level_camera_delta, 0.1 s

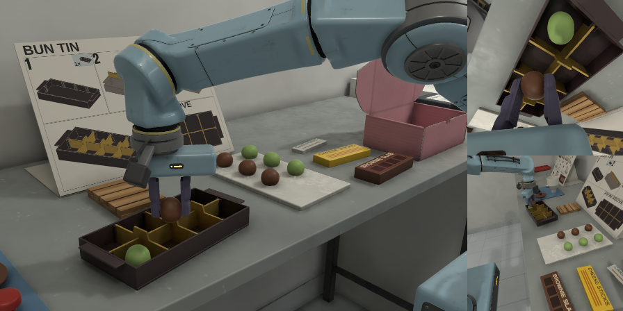R -99 293 612, 1 100 0, -99 1 -11, 29. Camera 369, 0 33 94, 100 -2 0

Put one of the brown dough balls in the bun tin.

R497502498501499500499
